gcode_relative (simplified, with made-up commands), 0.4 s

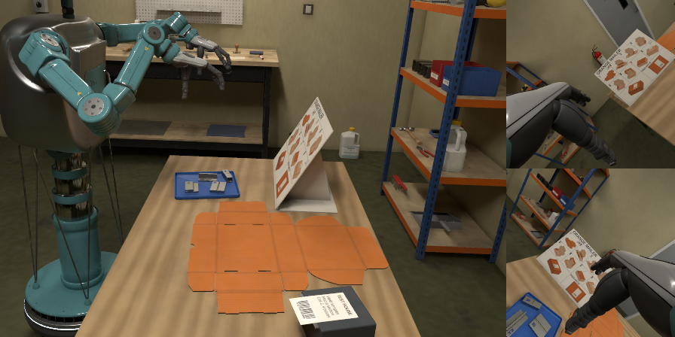R 528 -192 329, 26 4 -97, 95 17 26, 96, tips 15 -12 123, 21 106 124, 4 106 125. L 529 188 329, 26 -4 -97, -95 17 -26, 96, tips 15 12 123, 21 -106 124, 4 -106 125. Base. Camera 681 -1623 657, 1 93 -38, 100 1 4

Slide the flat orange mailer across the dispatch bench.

M100 (base) 10.4 -65.6 -0.1
